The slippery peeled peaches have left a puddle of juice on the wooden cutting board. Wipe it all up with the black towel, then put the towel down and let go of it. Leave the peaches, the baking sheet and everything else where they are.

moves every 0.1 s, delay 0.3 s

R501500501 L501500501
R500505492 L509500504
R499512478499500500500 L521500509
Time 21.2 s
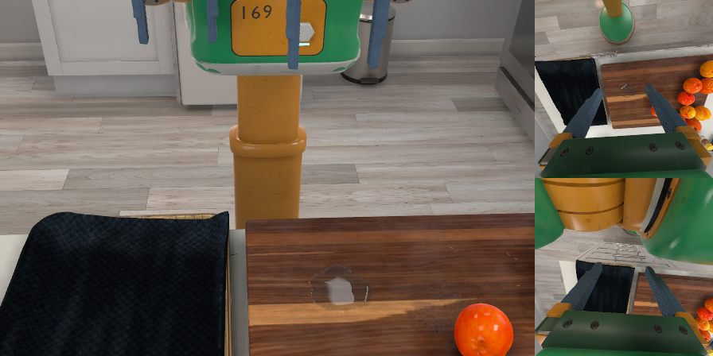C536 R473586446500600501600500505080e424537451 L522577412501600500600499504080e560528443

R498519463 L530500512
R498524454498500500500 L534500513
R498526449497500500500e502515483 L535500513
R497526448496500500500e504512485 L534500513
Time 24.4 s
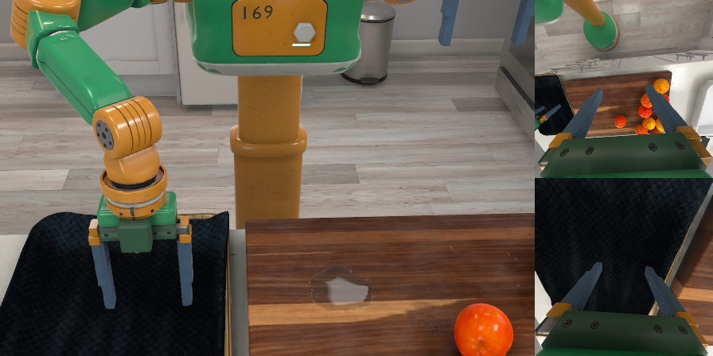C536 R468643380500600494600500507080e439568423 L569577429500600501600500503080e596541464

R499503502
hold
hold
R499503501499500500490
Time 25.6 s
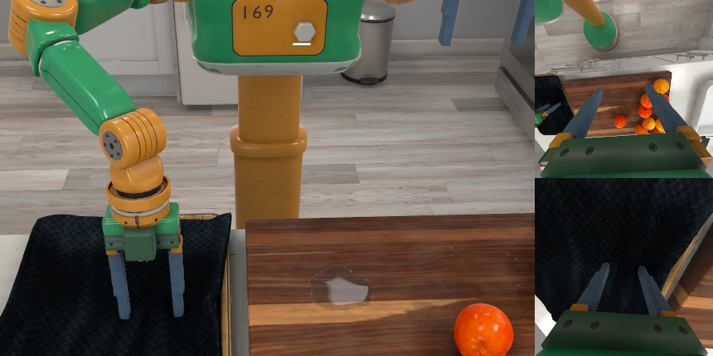C536 R468646380501599487600500507051e436569424 L569577429500600501600500503080e596541463

R499502501498500500490
R499502501499500500490
R499502501499500500490
R499502501500500500490
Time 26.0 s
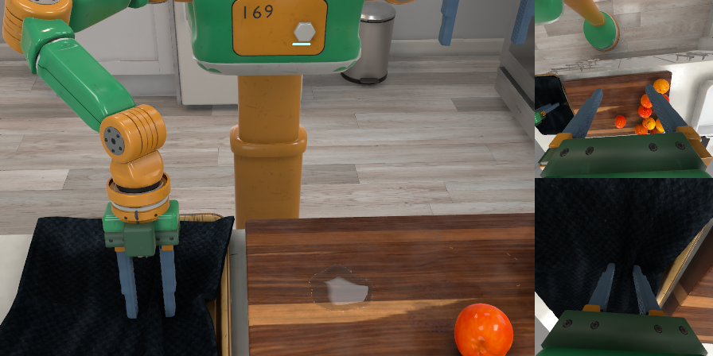C536 R468646380501599483600500507032e435568425 L569577429500600501600500503080e596541463

R499503501500500500490
R499500501500500500493
R502488500500499500494
R506472500499498500500
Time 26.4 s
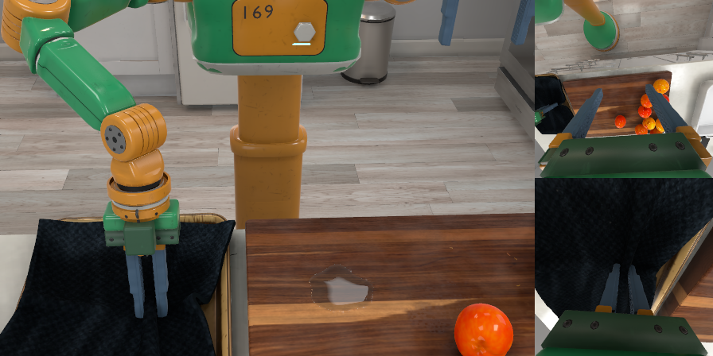C536 R468646380501598482600500507013e435568425 L569577429500600501600500503080e596541463

R510457500498497499500
R512449501498497499500
R513445501498497500500
R513445501498496500500
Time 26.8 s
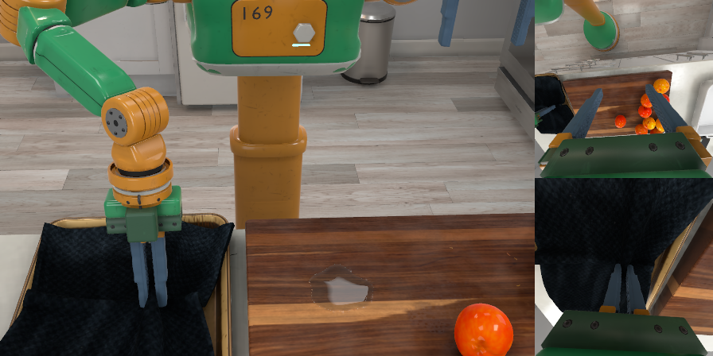C536 R470636379502598481600500509008e434564426 L569577428501600501600499503080e596541464

R513445500498496500500
R514447500498496499500e514475502
R521452499497494499500 Le499497502
R527461498496492499500
